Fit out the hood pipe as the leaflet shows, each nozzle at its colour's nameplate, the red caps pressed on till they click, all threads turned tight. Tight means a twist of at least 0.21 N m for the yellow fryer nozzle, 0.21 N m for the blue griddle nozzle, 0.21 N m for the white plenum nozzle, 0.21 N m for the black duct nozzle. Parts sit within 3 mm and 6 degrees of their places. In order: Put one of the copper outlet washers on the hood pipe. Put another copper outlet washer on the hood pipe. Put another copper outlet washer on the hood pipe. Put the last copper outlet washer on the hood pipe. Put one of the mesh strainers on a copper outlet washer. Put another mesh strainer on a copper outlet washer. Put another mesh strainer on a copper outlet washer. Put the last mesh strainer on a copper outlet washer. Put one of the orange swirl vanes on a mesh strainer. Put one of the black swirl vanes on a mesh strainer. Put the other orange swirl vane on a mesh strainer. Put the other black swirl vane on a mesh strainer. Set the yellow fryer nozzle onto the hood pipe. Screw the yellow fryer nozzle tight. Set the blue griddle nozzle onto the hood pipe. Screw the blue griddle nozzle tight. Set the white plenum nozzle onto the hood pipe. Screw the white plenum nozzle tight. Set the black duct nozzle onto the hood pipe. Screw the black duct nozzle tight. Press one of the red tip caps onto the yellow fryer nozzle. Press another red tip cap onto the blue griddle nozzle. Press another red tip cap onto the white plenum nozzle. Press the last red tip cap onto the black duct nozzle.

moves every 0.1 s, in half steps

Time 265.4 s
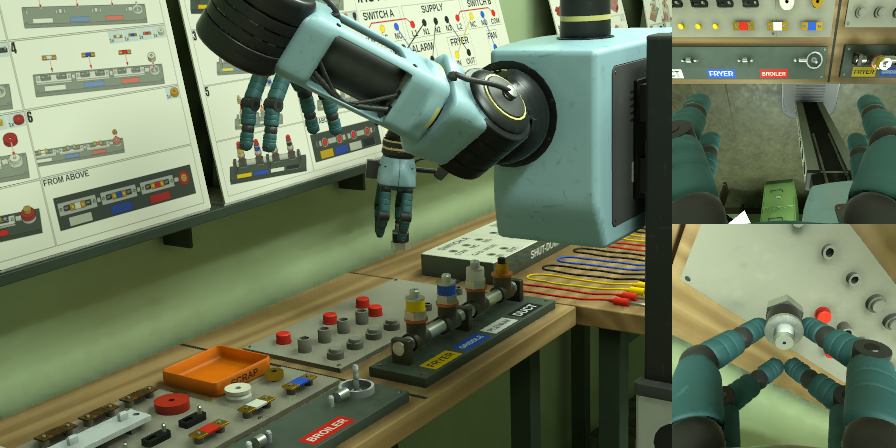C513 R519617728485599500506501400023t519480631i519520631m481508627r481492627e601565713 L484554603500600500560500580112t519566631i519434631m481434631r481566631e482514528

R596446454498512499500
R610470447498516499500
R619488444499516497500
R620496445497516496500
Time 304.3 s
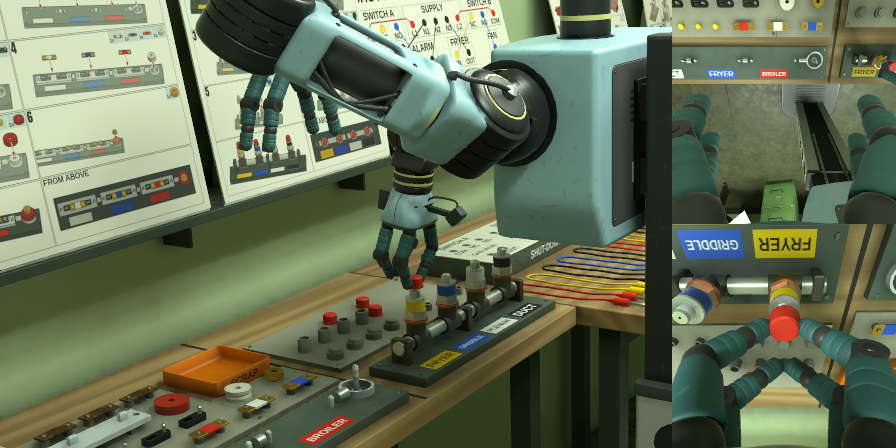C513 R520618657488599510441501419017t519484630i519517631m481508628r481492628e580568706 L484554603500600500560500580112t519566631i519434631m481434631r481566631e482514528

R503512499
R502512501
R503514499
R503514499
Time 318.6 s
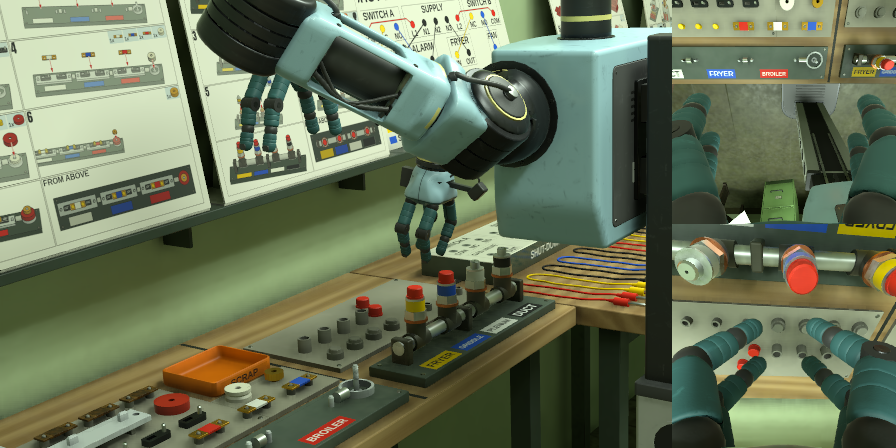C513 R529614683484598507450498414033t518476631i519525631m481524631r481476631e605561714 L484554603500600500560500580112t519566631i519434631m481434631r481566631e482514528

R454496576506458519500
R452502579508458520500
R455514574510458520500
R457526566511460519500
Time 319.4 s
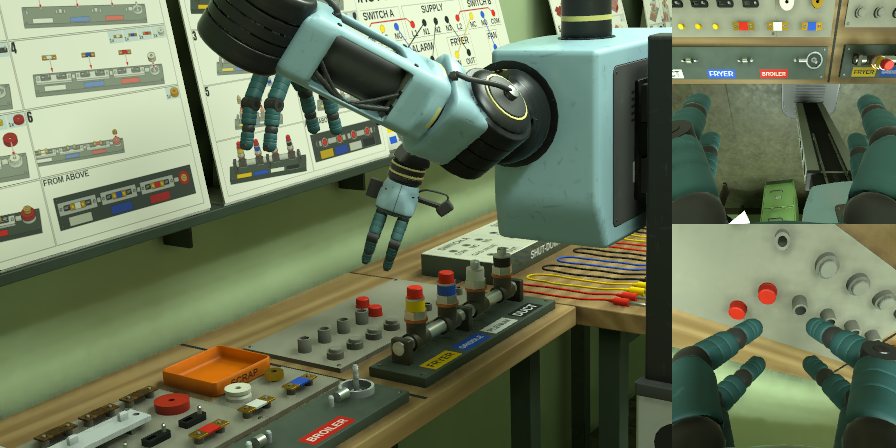C513 R511626708466594504486499401033t518476631i519525631m481524631r481475631e606564714 L484554603500600500560500580112t519566631i519434631m481434631r481566631e482514528

R465594534
R476576522
R488548510
hold
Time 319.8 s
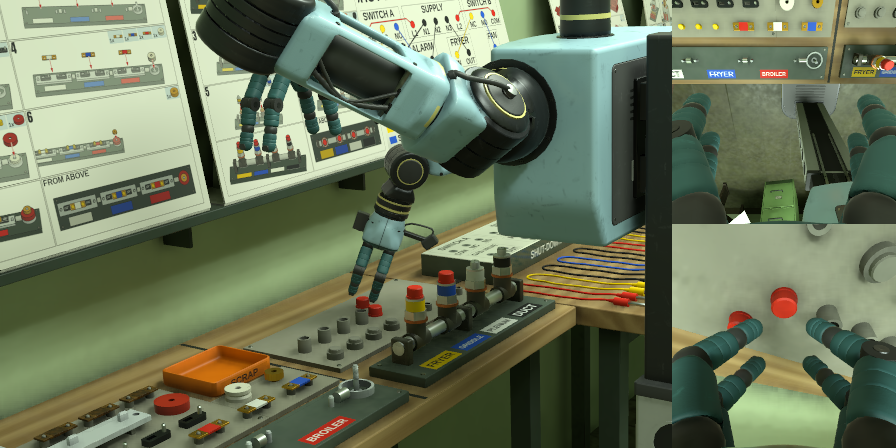C513 R506640713465594504487500401033t518476631i519525631m481524631r481475631e600569712 L484554603500600500560500580112t519566631i519434631m481434631r481566631e482514528

hold
hold
hold
R501510498
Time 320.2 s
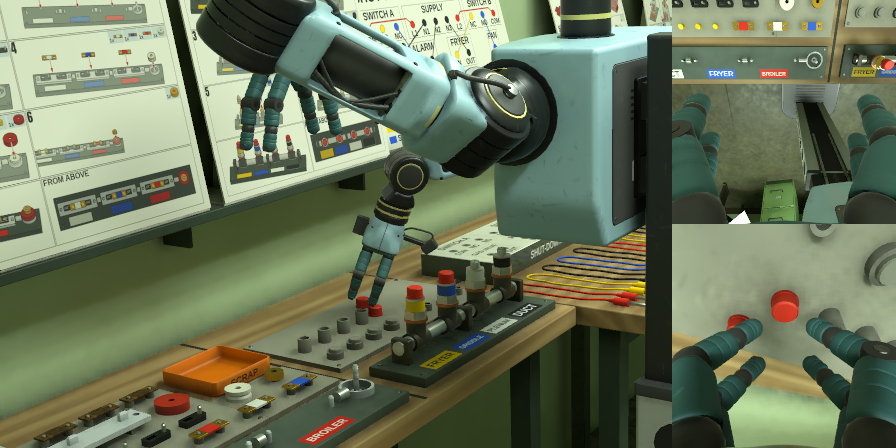C513 R506641713465593505487500401033t518476631i519525631m481524631r481475631e599570711 L484554603500600500560500580112t519566631i519434631m481434631r481566631e482514528

R501520498
R501528498
R503526499
R503518499
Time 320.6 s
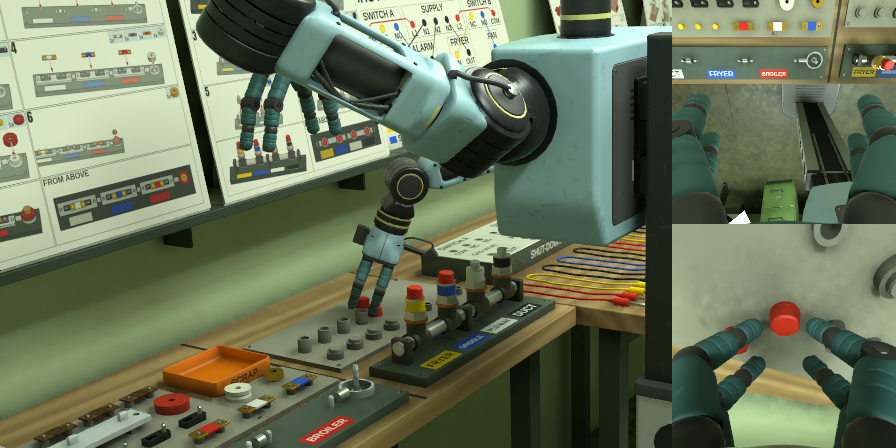C513 R506645713465593505487500401033t518476631i519525631m481524631r481475631e599571711 L484554603500600500560500580112t519566631i519434631m481434631r481566631e482514528

hold
hold
hold
Rt500504500i500495500m500495500r500505500
Ri500490500r500510500
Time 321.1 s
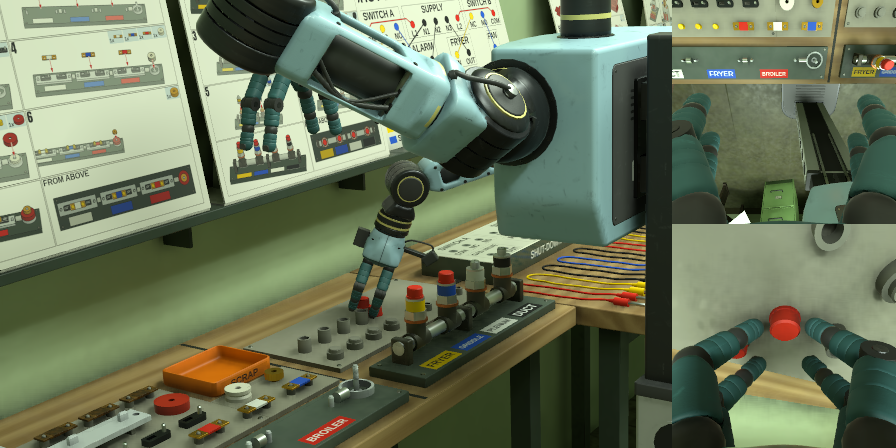C513 R506646713465593505487500401029t518478631i519523631m481522631r481478631e598572710 L484554603500600500560500580112t519566631i519434631m481434631r481566631e482514528

Rt500504500m500495500r500504500
Rt500504500i500496500m500495500r500504500
Rt500504500i500497500m500495500r500503500
Rt500502499i500497499m500497499r500504499
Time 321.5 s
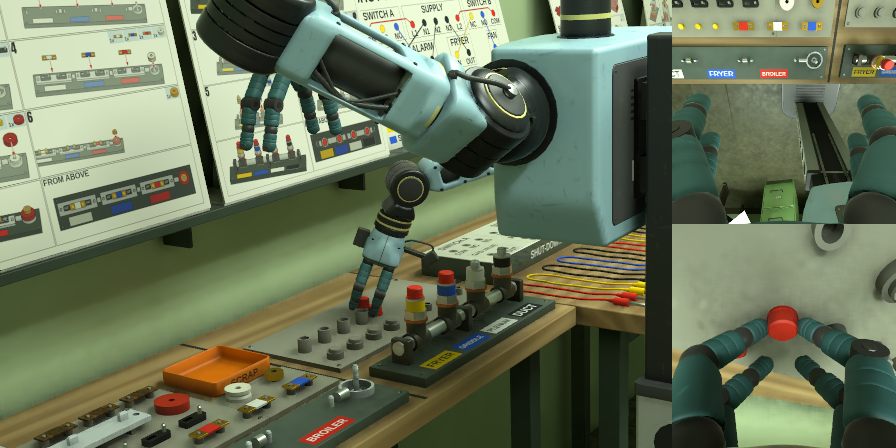C513 R506646713465593505487500401020t518481631i519518631m481517631r481483631e598572710 L484554603500600500560500580112t519566631i519434631m481434631r481566631e482514528

Rt500504498i500491497m500493497r500508497
Ri500490496m500493497r500508497
Rt500506499i500489497m500493498r500507498
Ri500491497
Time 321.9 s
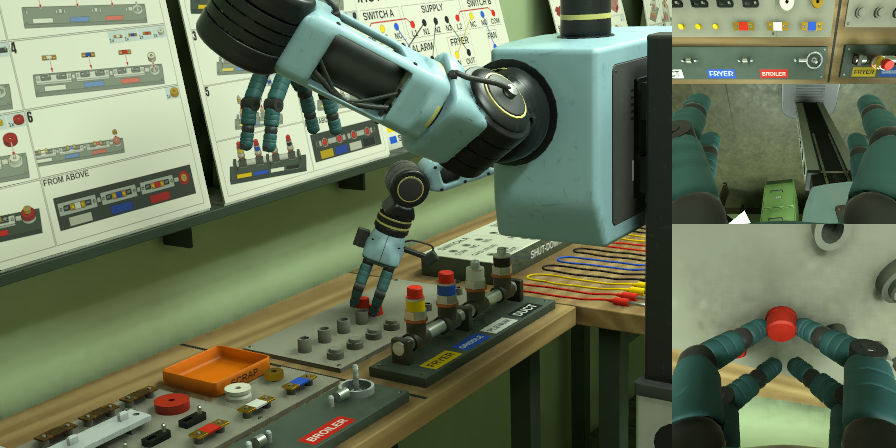C513 R506646713465593505487500401018t518481630i519516630m481510629r481491628e598572710 L484554603500600500560500580112t519566631i519434631m481434631r481566631e482514528

hold
hold
hold
R504472497
R507444495
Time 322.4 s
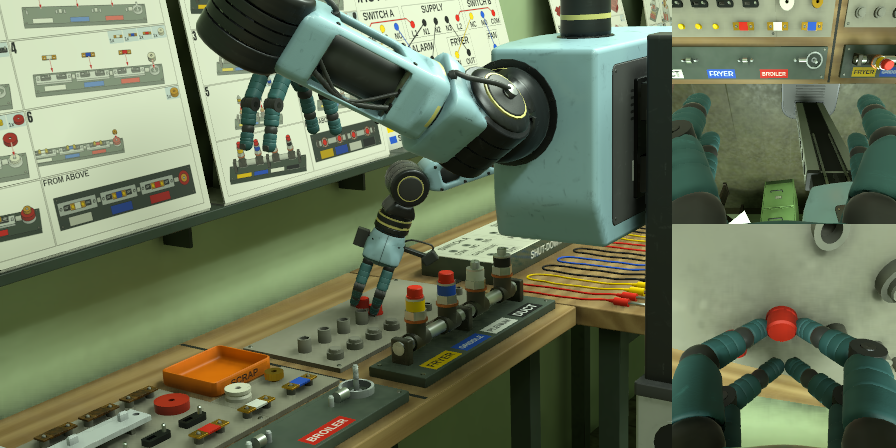C513 R506646713465593505487500401018t518481631i519516630m481508628r481492628e599571711 L484554603500600500560500580112t519566631i519434631m481434631r481566631e482514528

R517412488
R528394478
R543386472
R555388465499498497500
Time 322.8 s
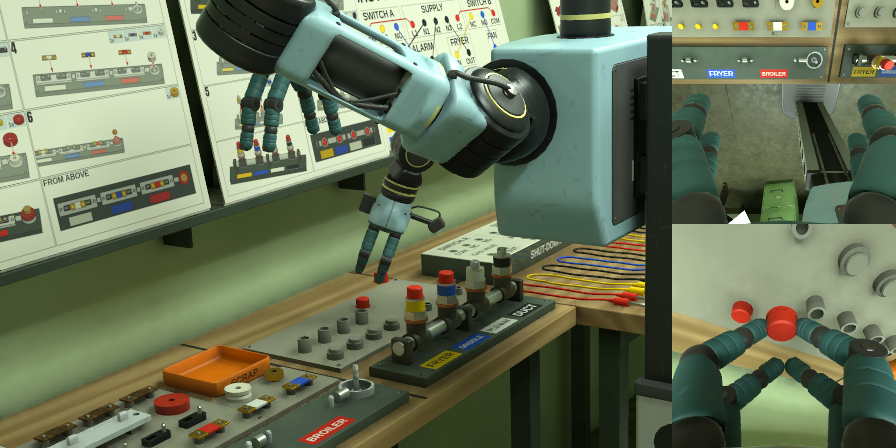C513 R510628710464593505486500401018t518481631i519516630m481508628r481492628e605565713 L484554603500600500560500580112t519566631i519434631m481434631r481566631e482514528

R575404456499490497500
R590424448499482497500e578454505
R606452443499474497500
R614476440499468497500
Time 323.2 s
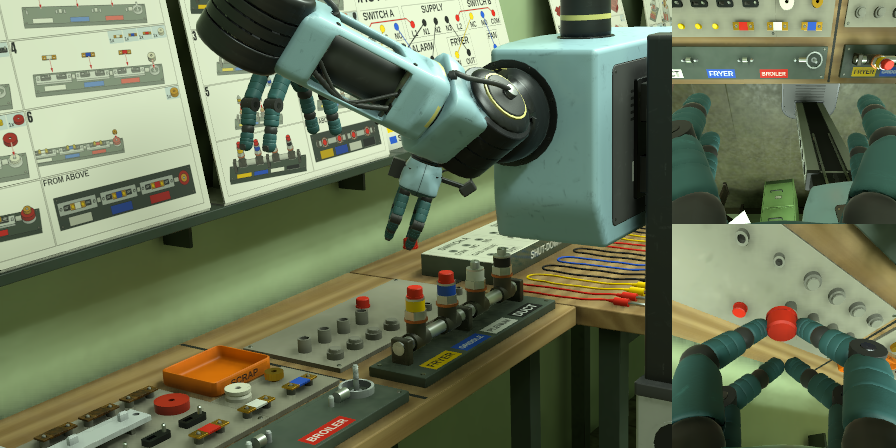C513 R524614702464593503495501400018t518481631i519516630m481508628r481492628e619558714 L484554603500600500560500580112t519566631i519434631m481434631r481566631e482514528

R613494442498464499500
R605502445498464499500
R585512455498474499500
R566518465
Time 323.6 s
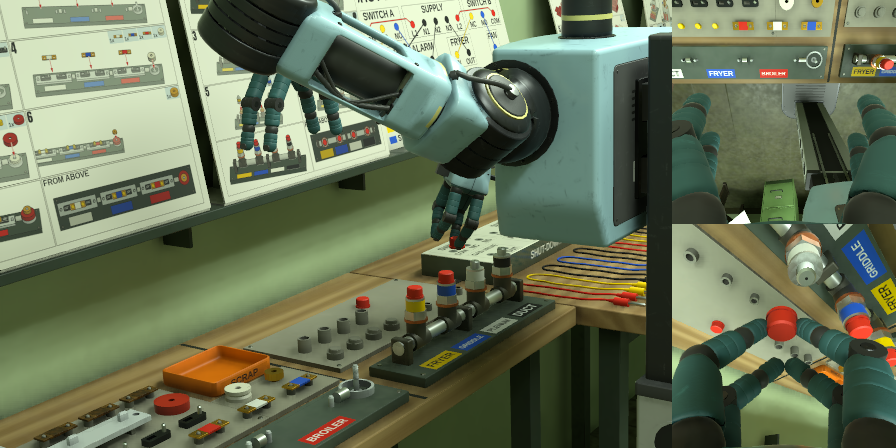C513 R542614692464593496514501401018t518481631i519516630m481508628r481492628e636552710 L485554603500600500560500580112t519566631i519434631m481434631r481566631e482514528

R539516479
hold
R507504495
hold
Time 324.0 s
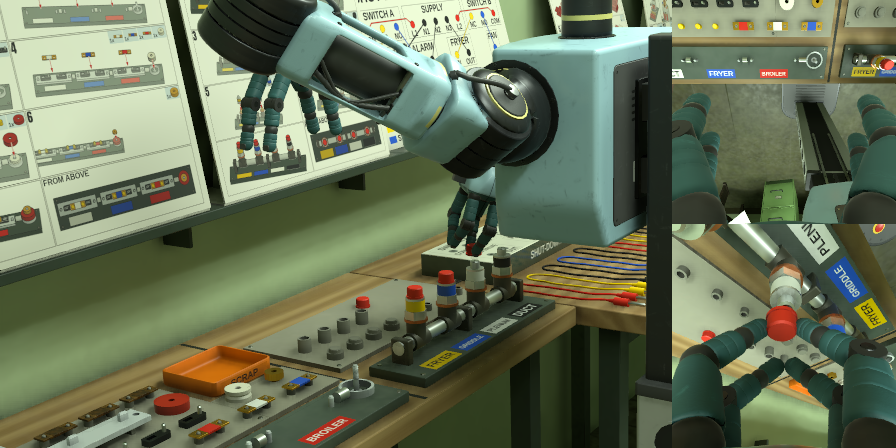C513 R546616690465593495516500401018t518481631i519516630m481508628r481492628e640551708 L484554603500600500560500580112t519566631i519434631m481434631r481566631e482514528

hold
hold
R502498496
R504500495
R505502494
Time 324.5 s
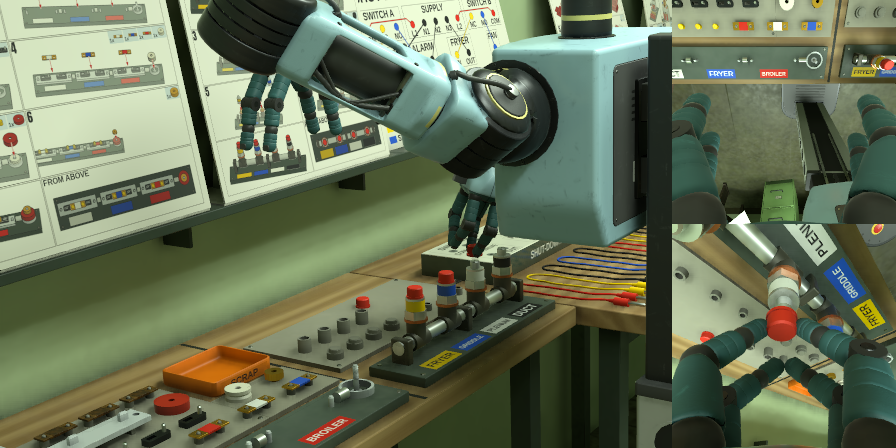C513 R547616689465593494516500401018t518481631i519516630m481508628r481492628e640551708 L484554603500600500560500580112t519566631i519434631m481434631r481566631e482514528

R504504495
R502506496
R501508498
R501512498
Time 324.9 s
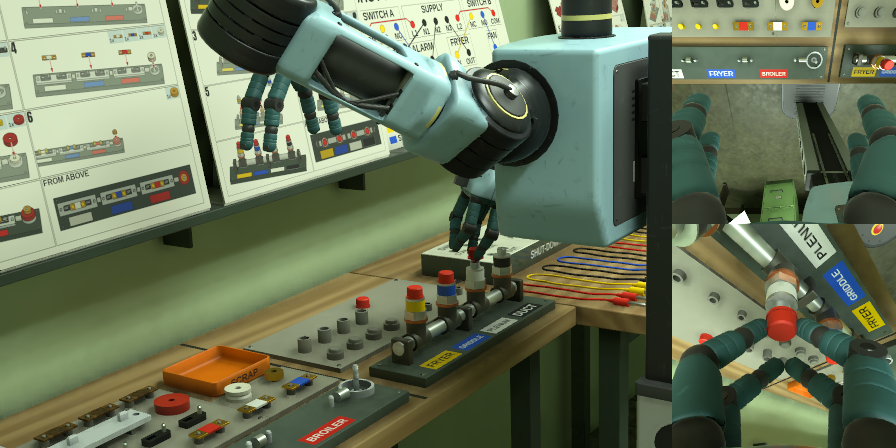C513 R547617689465593494516500401018t518481631i519516630m481508628r481492628e640551708 L484554603500600500560500580112t519566631i519434631m481434631r481566631e482514528

R501512498
R501512498
R501512498
R503514499
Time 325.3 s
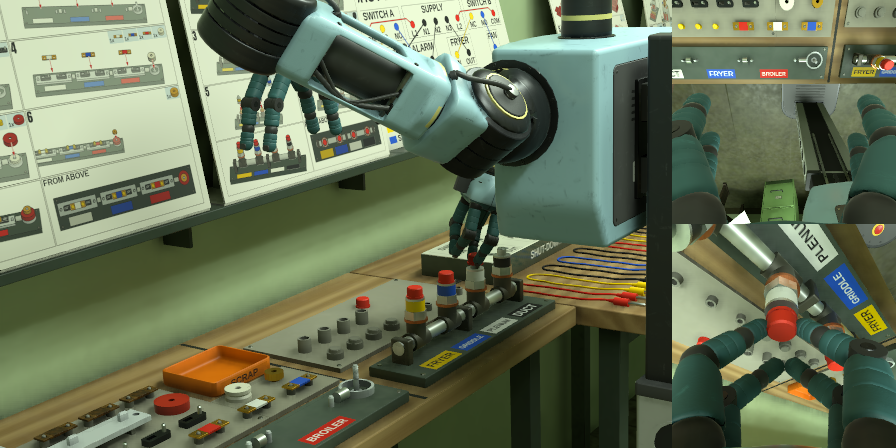C513 R547620689465593494516500401018t518481631i519516630m481508628r481492628e639552708 L484554603500600500560500580112t519566631i519434631m481434631r481566631e482514528

R503512499
hold
hold
hold
R503502499t501509497i500488496m500497498r500503498
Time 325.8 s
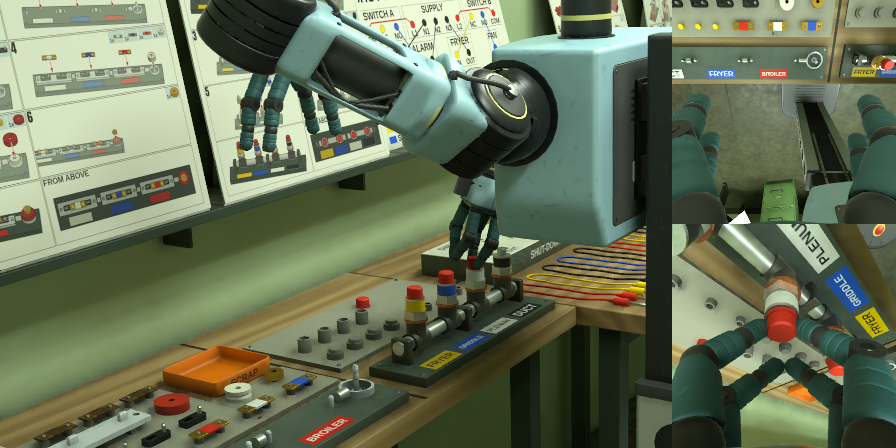C513 R547621689465593494516500401018t518481631i519516630m481508628r481492628e639552708 L484554603500600500560500580112t519566631i519434631m481434631r481566631e482514528

R501504498t501516493i500477489m500486492r500514492
R501510498t500524488i500466480m500476484r500524484
R503514499
R504518497t500523488i500465479m500477485r500523485
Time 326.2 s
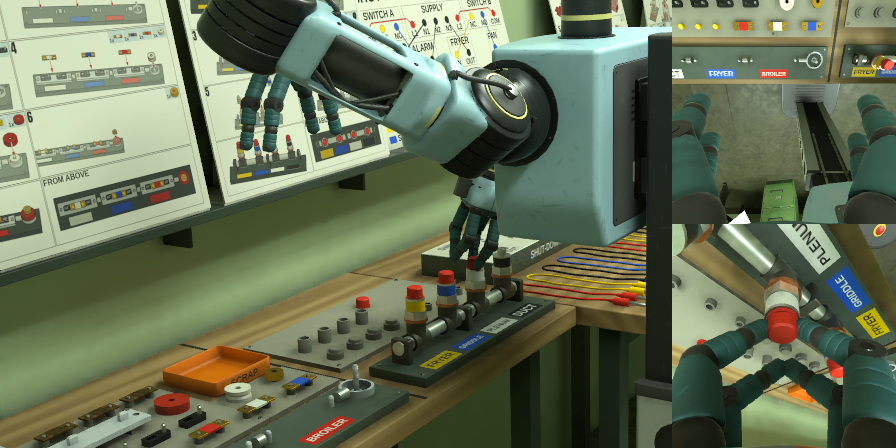C513 R547621689465593495517500401015t518484630i519515630m481506626r481495626e639552708 L484554603500600500560500580112t519566631i519434631m481434631r481566631e482514528

R504520497t501523489
R504520497
R504516497498500499500
R503504499
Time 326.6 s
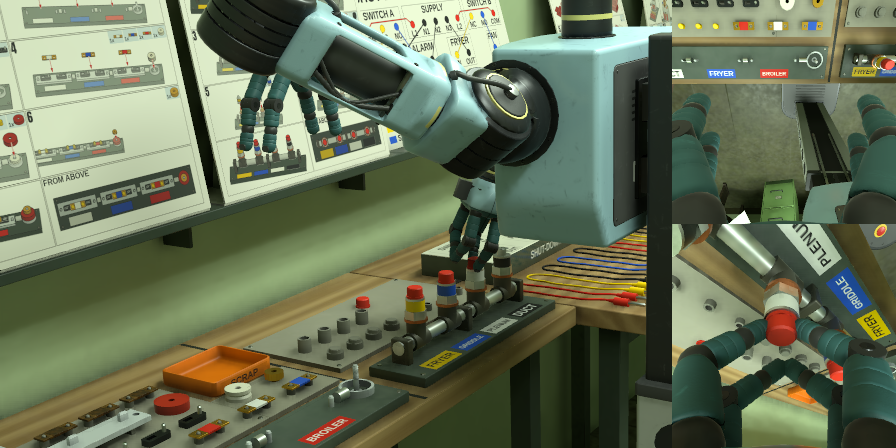C513 R547622689465593495517501401015t518483629i519514630m481506627r481496626e638553708 L484554603500600500560500580112t519566631i519434631m481434631r481566631e482514528

R503494499
R503492499
hold
hold
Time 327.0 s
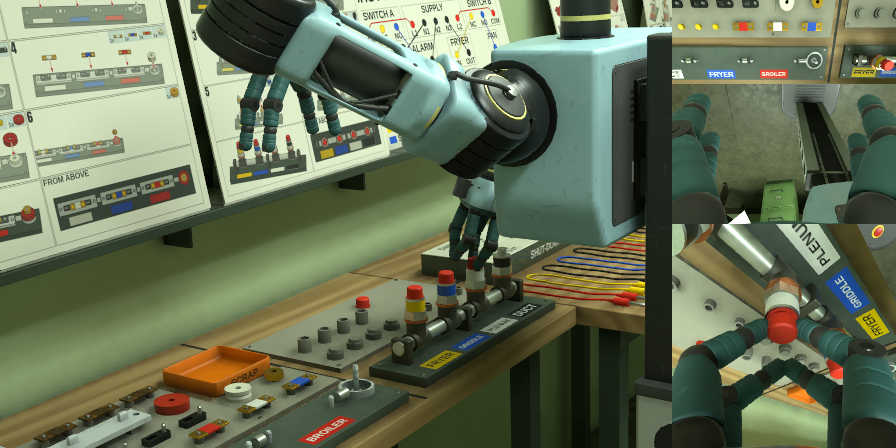C513 R547622689466594494517500401015t519483629i519515630m481506627r481496626e639553708 L484554603500600500560500580112t519566631i519434631m481434631r481566631e482514528

hold
R504496497
hold
R501498498
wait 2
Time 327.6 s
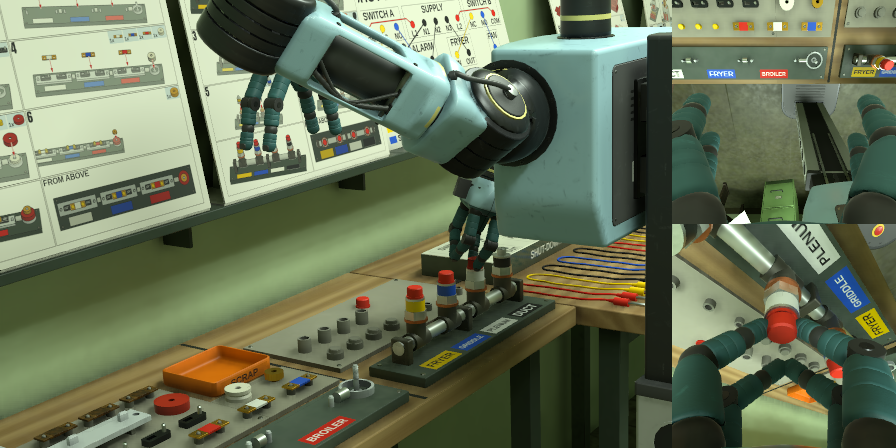C513 R546622689465594494517500401015t519483630i519514630m481506627r481496626e639553708 L484554603500600500560500580112t519566631i519434631m481434631r481566631e482514528

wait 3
Rm500478485r500522485
Rm500479485r500521485
Rt500517493i500474486m500485490r500515490
R504498497t500505499i500492497m500497498r500502498
R504496497t500499500i500501500m500504500r500496500
Rt500497500i500503500m500506501r500494501
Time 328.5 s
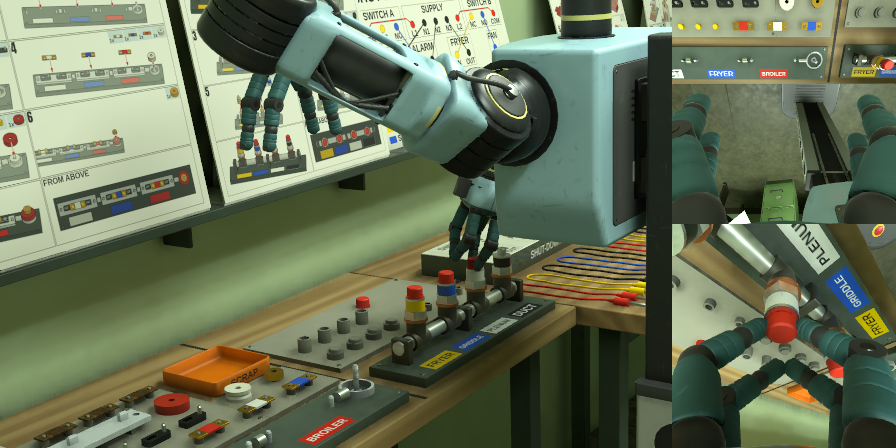C513 R547621689465594494517500401019t519481630i519516631m481508627r481493626e639552708 L484554603500600500560500580112t519566631i519434631m481434631r481566631e482514528

Rt500495500i500506500m500509501r500491501
Rt500493500i500509500m500514503r500486503
R500494500i500507500m500513503r500486503
R493474505t500499501m500510503r500489503
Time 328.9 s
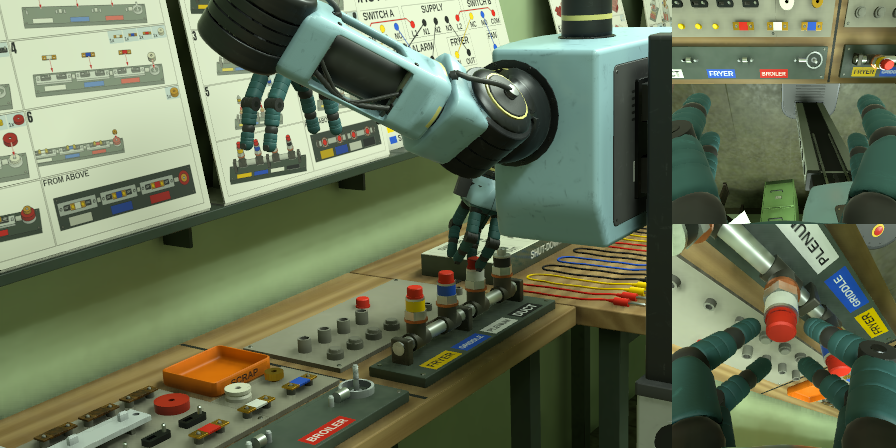C513 R547621689465594494517500401034t519474630i519524631m481521629r481479629e639552708 L484554603500600500560500580112t519566631i519434631m481434631r481566631e482514528

R483456512500502500500
R467454526497510496500
R451466536497520492500
R443480543496530489500
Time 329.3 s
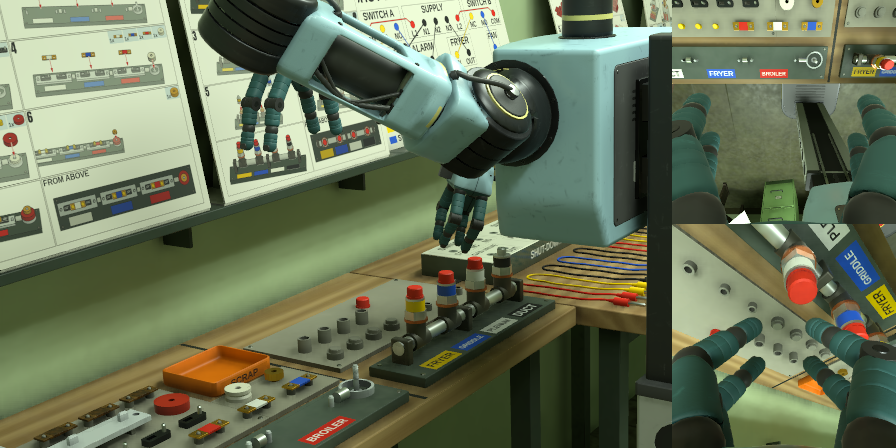C513 R542614693467594495512498401033t519475631i519525631m481525631r481475630e635553710 L485554603500600500560500580112t519566631i519434631m481434631r481566631e482514528

R438490550495538487500
R431496555495544487500
R424498561497546487500
R420500563499546488500
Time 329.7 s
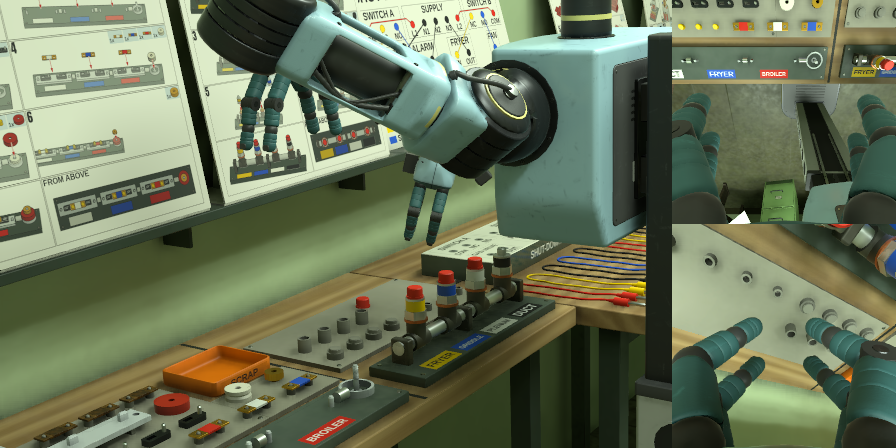C513 R528613705475597499484495401033t519476631i519525631m481525631r481475631e620558714 L484554603500600500560500580112t519566631i519434631m481434631r481566631e482514528

R419502565499546488500e399514506
R424506561502546487500e402508501
R432512556502546487500
R443518548503546490500
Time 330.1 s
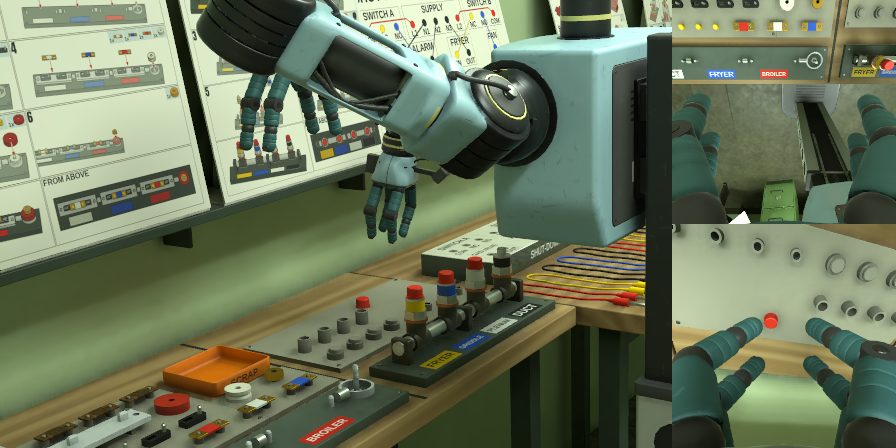C513 R515615715484599504457497410033t519476631i519525631m481525631r481475631e603560715 L484554603500600500560500580112t519566631i519434631m481434631r481566631e482514528

R450528542504542491500
R448548543504532495500
R444570546504520497500
R448594542503510499500
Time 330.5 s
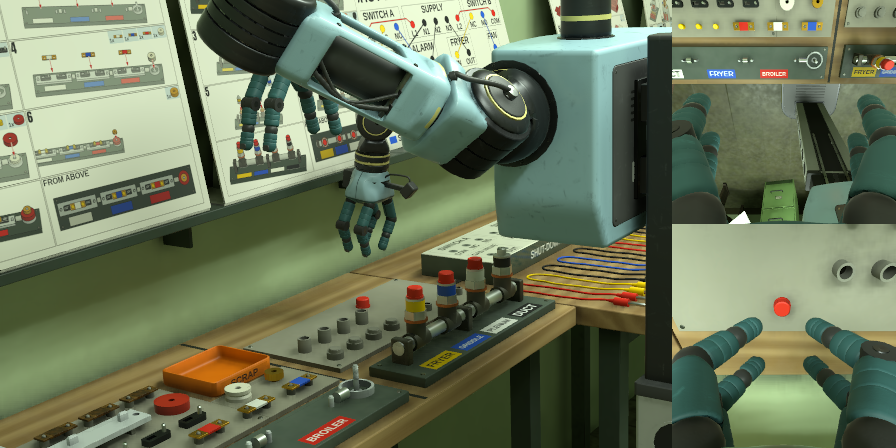C513 R507622722488599507442499418033t519476631i519525631m481525631r481475631e590563712 L484554603500600500560500580112t519566631i519434631m481434631r481566631e482514528

R459606533
R474598521
R487578514
R495546506
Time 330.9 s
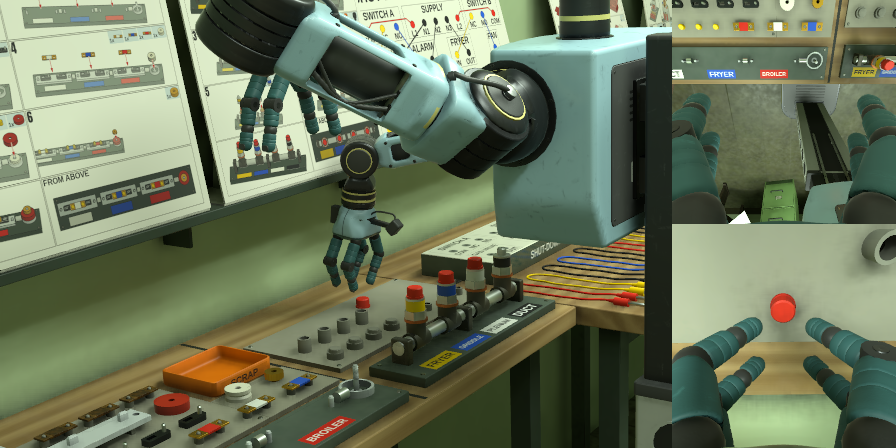C513 R501640727489599507441500419033t519476631i519525631m481525631r481475631e580569706 L484554603500600500560500580112t519566631i519434631m481434631r481566631e482514528

hold
hold
hold
hold
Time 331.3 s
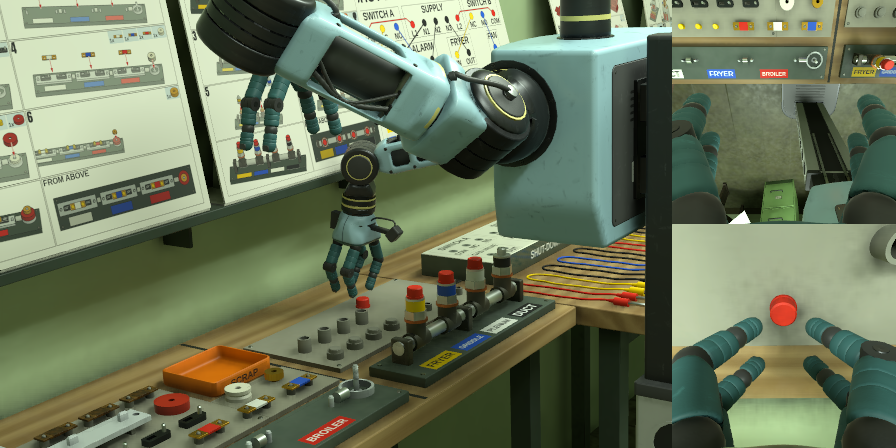C513 R500641727489599508441500419033t519476631i519525631m481525631r481475631e580570705 L484554603500600500560500580112t519566631i519434631m481434631r481566631e482514528

R503512499
R503522499
R503528499
R503524499
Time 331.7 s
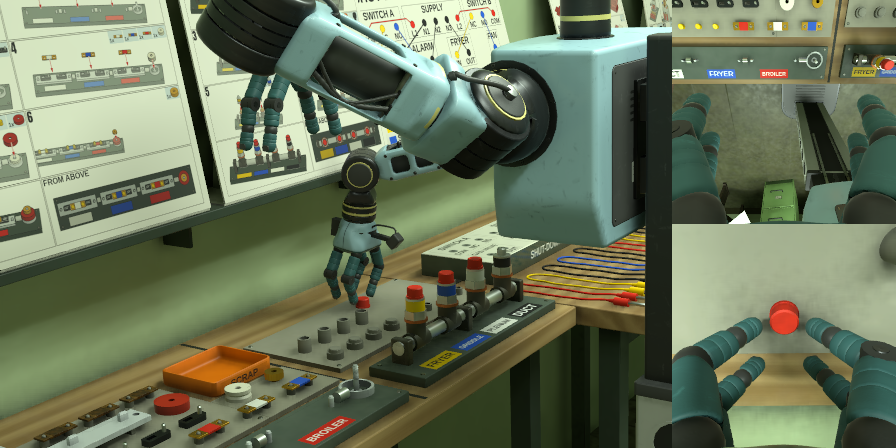C513 R501645727489599508441500419033t519476631i519525631m481525631r481475631e579571705 L484554603500600500560500580112t519566631i519434631m481434631r481566631e482514528

R503516499
hold
hold
hold
Rt500505500i500495501m500495501r500505501
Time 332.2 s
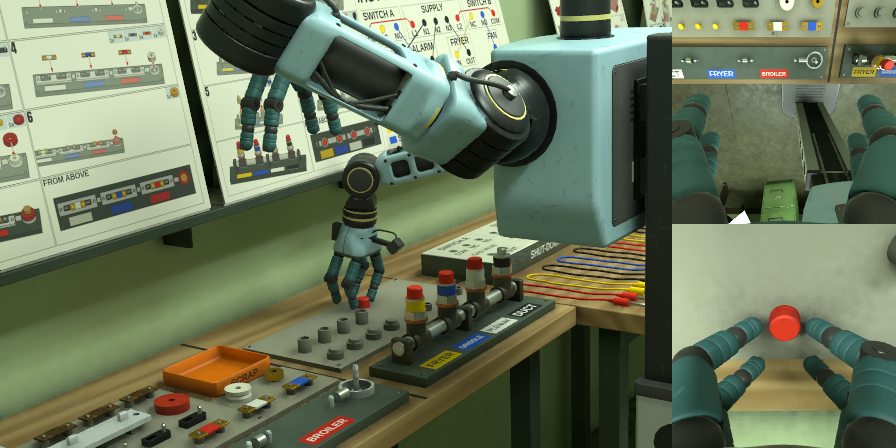C513 R501647728489599508441500419033t519476631i519525631m481525631r481475631e579572704 L484554603500600500560500580112t519566631i519434631m481434631r481566631e482514528

Ri500490501m500490501r500510501
Rt500505500i500496500m500495500
Rt500505500i500494500m500494500r500505500
Rt500503500i500496499m500496499r500503499
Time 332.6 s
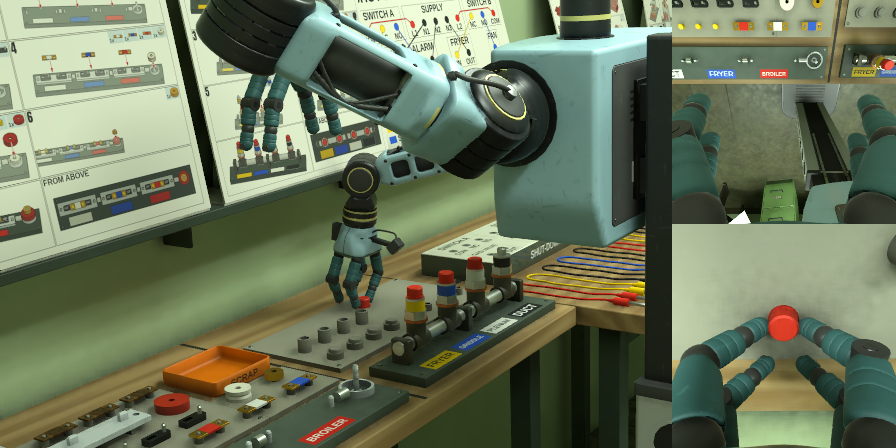C513 R501647728489599508441500419020t519482631i519518631m481517631r481484631e579572704 L484554603500600500560500580112t519566631i519434631m481434631r481566631e482514528

Rt500505498i500490497m500491497r500507497
Rt499506497i500488496m500490496r500509496
Ri500489496
Rt500507498i500489496m500495498r500505498
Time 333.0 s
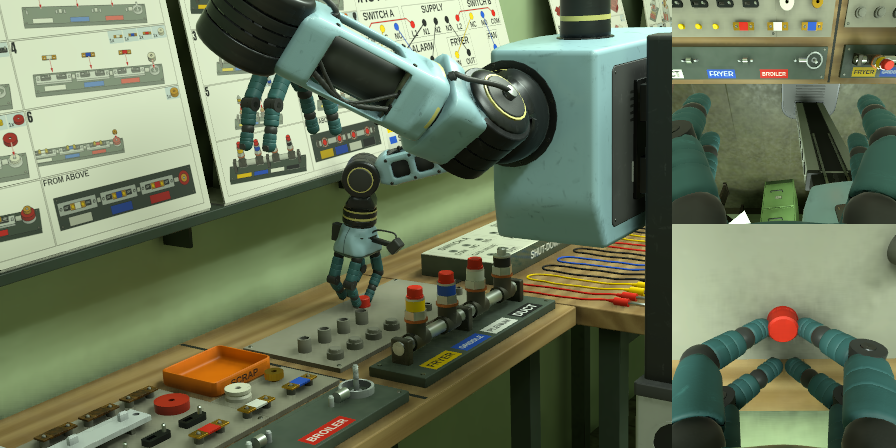C513 R501647728489599508441500419018t518483630i519517631m481508628r481491628e579572704 L484554603500600500560500580112t519566631i519434631m481434631r481566631e482514528

hold
hold
R504474497
R504448497e508474515
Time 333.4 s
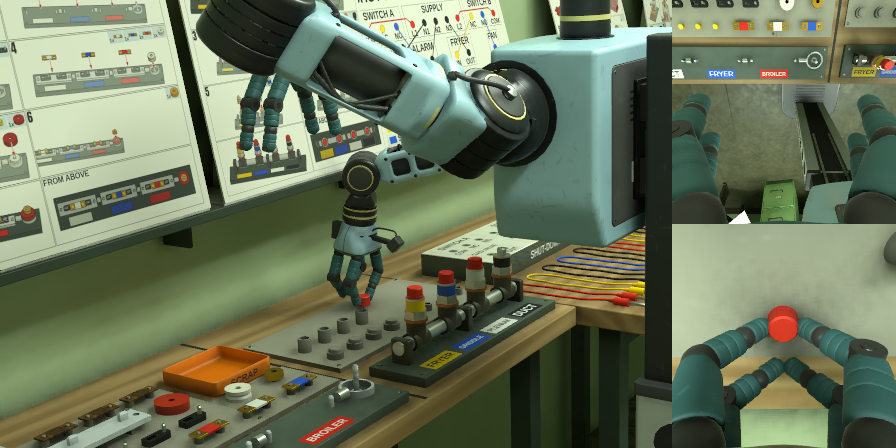C513 R501645727489599508441500419018t519483631i519517631m481507628r481493628e579572704 L484554603500600500560500580112t519566631i519434631m481434631r481566631e482514528

R507416495
R512398493
R521386488
R535384484
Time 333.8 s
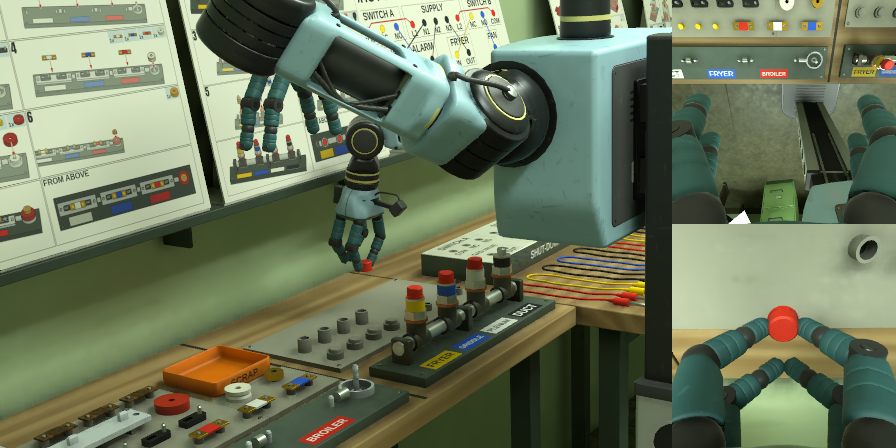C513 R503627726488599509441500419018t519483631i519517631m481507628r481493628e584565709 L484554603500600500560500580112t519566631i519434631m481434631r481566631e482514528

R559400480
R584420474
R605450471
R617472470
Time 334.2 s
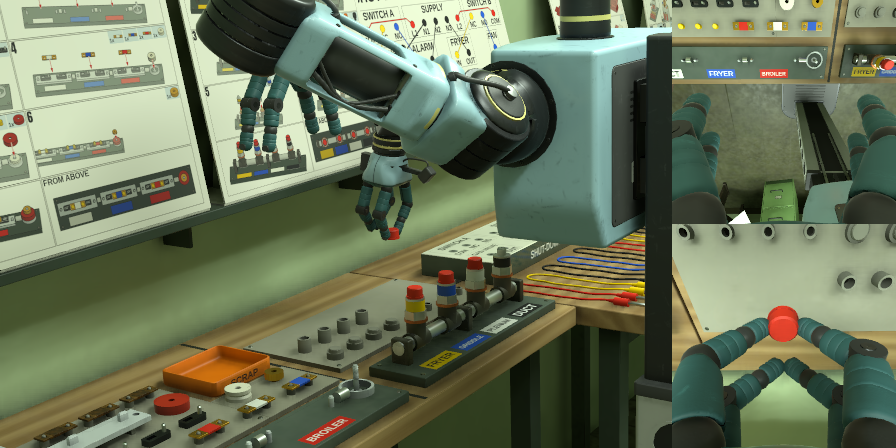C513 R517615722487599509441500419018t519483631i519517631m481507628r481493628e598560714 L484554603500600500560500580112t519566631i519434631m481434631r481566631e482514528

R624488469e616480508
R626496470e616478499
R627498469e616474490
R625500468e616472481
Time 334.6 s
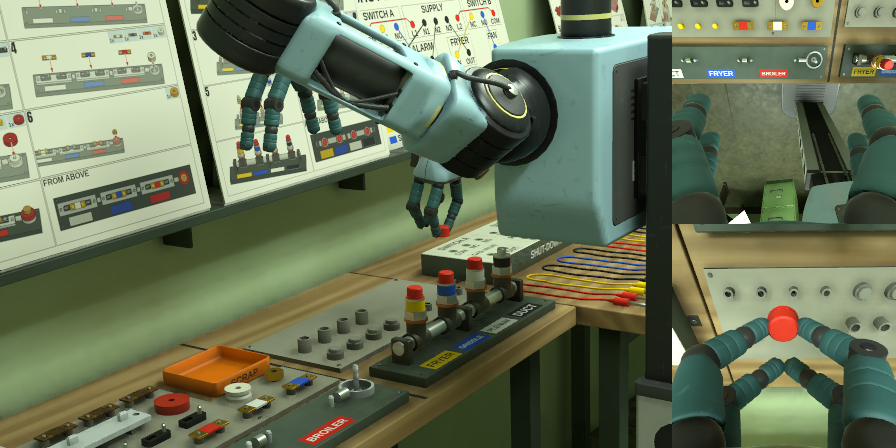C513 R536614717488599509441500419018t519483631i519517631m481507628r481493628e619557714 L484554603500600500560500580112t519566631i519434631m481434631r481566631e482514528

R620502470e611468474
R614506471
R594514477
R570518481
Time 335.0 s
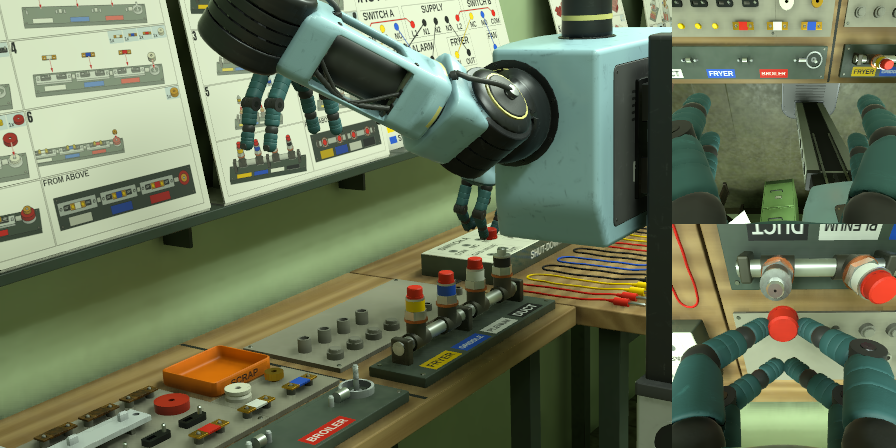C513 R555615712488599509441500419018t519483631i519517631m481507628r481493628e638551709 L485554603500600500560500580112t519566631i519434631m481434631r481566631e482514528

R539516488
R519508494
hold
hold
